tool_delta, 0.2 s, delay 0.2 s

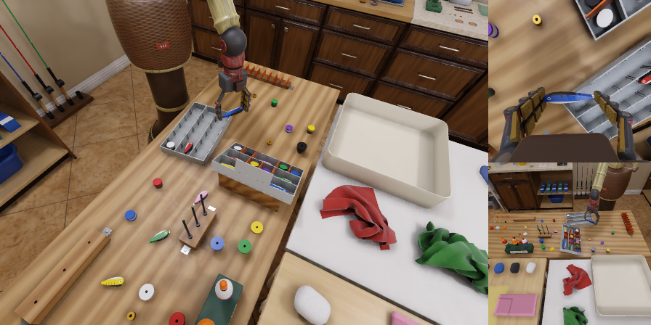R -18 633 712, 0 100 0, -82 0 -57, 103. Base. Camera 707, 4 81 59, 100 -5 0

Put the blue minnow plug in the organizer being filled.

R490555510500500436494
